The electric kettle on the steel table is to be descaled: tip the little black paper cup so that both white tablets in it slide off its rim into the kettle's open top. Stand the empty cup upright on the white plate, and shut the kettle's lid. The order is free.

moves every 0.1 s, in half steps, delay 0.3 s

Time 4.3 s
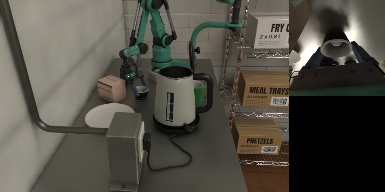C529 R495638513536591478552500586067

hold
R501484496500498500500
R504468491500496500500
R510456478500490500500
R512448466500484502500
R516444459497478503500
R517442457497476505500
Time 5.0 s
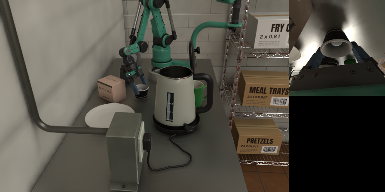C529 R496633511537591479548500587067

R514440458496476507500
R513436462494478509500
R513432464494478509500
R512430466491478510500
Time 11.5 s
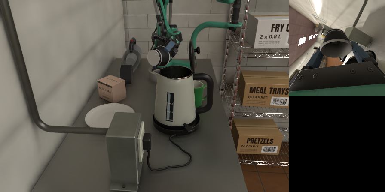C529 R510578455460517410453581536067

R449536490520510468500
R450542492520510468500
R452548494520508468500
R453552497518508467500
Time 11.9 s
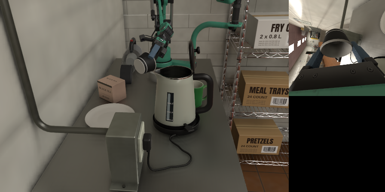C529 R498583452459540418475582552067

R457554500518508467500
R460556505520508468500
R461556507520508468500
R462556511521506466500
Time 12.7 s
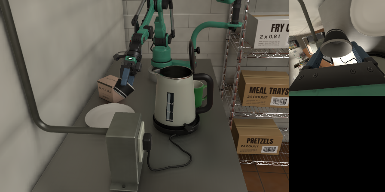C529 R480605453479576439518564574067

R473546524520506468500
R475544525520506468500
R477540527520504468500
R476540529520504468500
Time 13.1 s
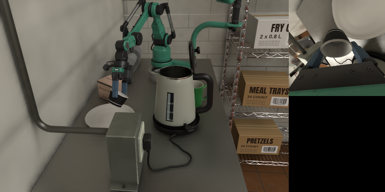C529 R473617458499589454536543582067

R476540529520504468500
R478540530520504468500
R481538528517502471500
R484536525516502475500
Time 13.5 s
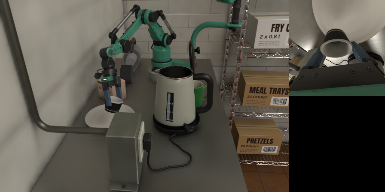C529 R468626464519593467547521586067

R489534518513502482500
R494530509507502489500
R497522503
R500512502500500500509
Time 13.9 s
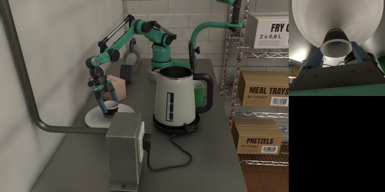C529 R465633468534591477550503587067

R500506500
hold
hold
hold
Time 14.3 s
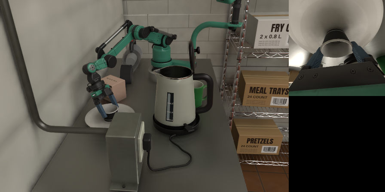C529 R464637469537591478550500586067

hold
hold
hold
R488472507
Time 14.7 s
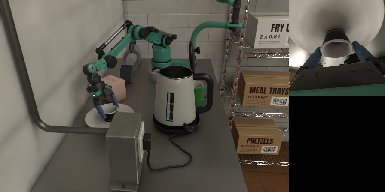C529 R464637469536591478550500586076

R483446512502500500500
R502424509509496506500
R531418501514492512460
R558416500513490514460
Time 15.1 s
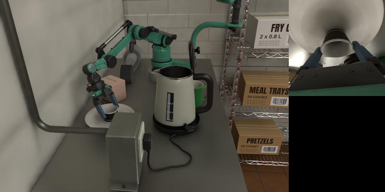C529 R463633470536591479550500586076

R572422501509492513460
R580426503508494510460
R583430506506496508460
R586430509504496507468
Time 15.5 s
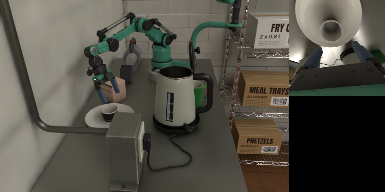C529 R471616471530595488546497589061

R586434511502496507500
R589436514502496507500
R591438516502498507500
R589440516501498506500
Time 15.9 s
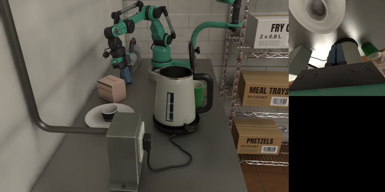C529 R488601472524597493543496590000

R591440516499498506500
R592442519499498506500
R595444517496498507500
R595446517494498507500
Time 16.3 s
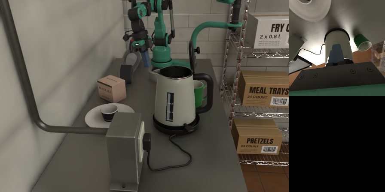C529 R507588476519598494542498591000

R596448513492500506500
R597450507490502508500
R596456497488502507500
R586470470479506509500
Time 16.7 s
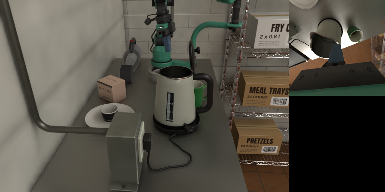C529 R527576480513599491540503591000

R570486443473508510500
R542504430473508508500
R515514432478508505500
R501512455487506503500
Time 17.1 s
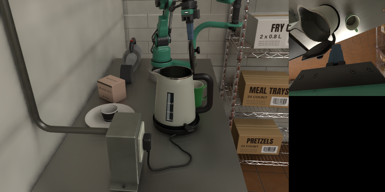C529 R547568475505597476543520588000

R498504483
hold
hold
R478496505506500499500
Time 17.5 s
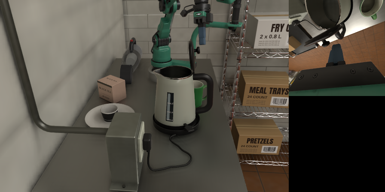C529 R549570466502594466546530584000

R456496510512500501500
R437500513518500500500
R429510513520500501500
R424522514522500501500
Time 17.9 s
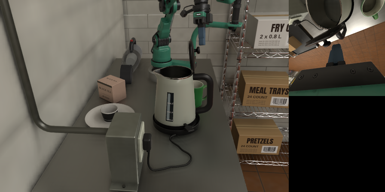C529 R546570466502595468546527584000

R429534513522500501500
R437546513522500501500
R448556512522500501500
R461556507520500501500
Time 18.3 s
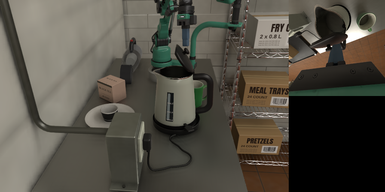C529 R531573469501599483546515588000

R474550504515500499500
R485538502508500500500
R491528502
R496518501
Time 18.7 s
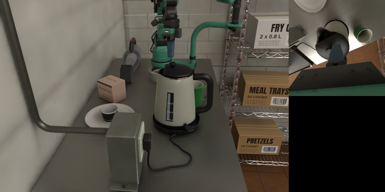C529 R521585470500600499546501589000

R498514500
R500512500
R500514500
R500516500
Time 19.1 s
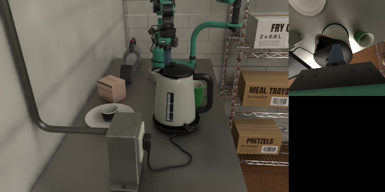C529 R520589471500600500546500589000

R500516500
hold
hold
R500494502
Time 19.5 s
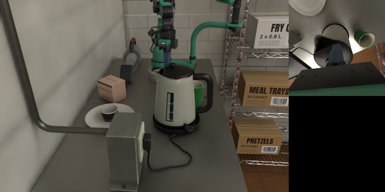C529 R520590471501600500546500589000

R501472506501500502540
R501446521500500502540
R503430538500500500540
R503438548500500500540
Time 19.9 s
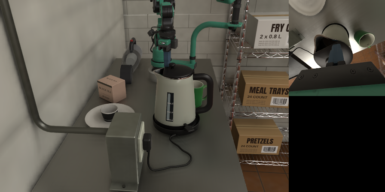C529 R520589471500600500546500589000

R502454550500500500540
R500478533500500500532
hold
hold
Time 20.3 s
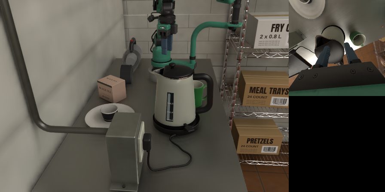C529 R520576480500600499546500589064

hold
hold
hold
hold
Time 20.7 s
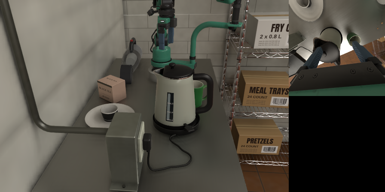C529 R520575482500600500546500589076

hold
hold
hold
hold
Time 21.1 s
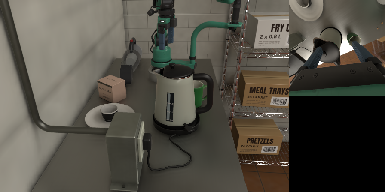C529 R520575482500600500546500589076

hold
hold
hold
hold
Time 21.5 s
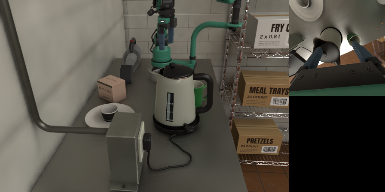C529 R520575482500600500546500589076

hold
hold
hold
hold
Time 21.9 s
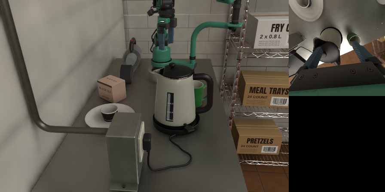C529 R520575482500600500546500589076

done
